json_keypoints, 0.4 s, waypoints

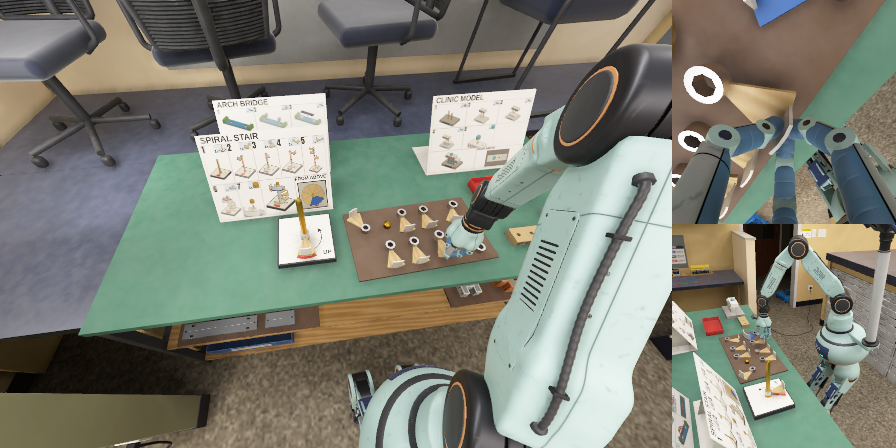R 364 -204 57, 0 0 -100, -100 -5 0, 0, tips 0 -8 146, 4 5 145, -6 5 145. Base. Camera 45 200 726, 58 -8 -81, -13 -99 0
{"arm": {"points": [363.5, -204.3, 177.0, 373.9, -203.6, 57.0, 354.0, -204.5, 56.9], "thumb": [0.0, -8.1, 145.9], "index": [4.3, 4.9, 144.9], "middle": [-6.3, 4.7, 144.7]}, "base": [0.0, 0.0, 0.000]}

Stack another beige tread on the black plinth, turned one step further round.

{"arm": {"points": [374.8, -146.6, 254.5, 398.0, -142.9, 134.7, 353.2, -150.0, 134.4], "thumb": [0.0, 15.7, 129.7], "index": [-20.7, -12.1, 121.9], "middle": [19.1, -11.5, 122.9]}}
